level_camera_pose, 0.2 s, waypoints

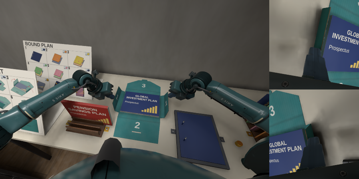R 198 488 428, -29 87 41, 91 38 -16, 0. L -123 488 418, 41 87 28, 91 -38 -15, 0. Base. Head -10 46. Camera 551, 0 72 70, 100 0 0
R550622357471587541591538484000 L469622355541587528591462485000 B500500500 E500500

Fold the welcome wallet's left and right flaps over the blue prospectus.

R533623360480590538595528483000 L485623352531590530595473485000 B499500500
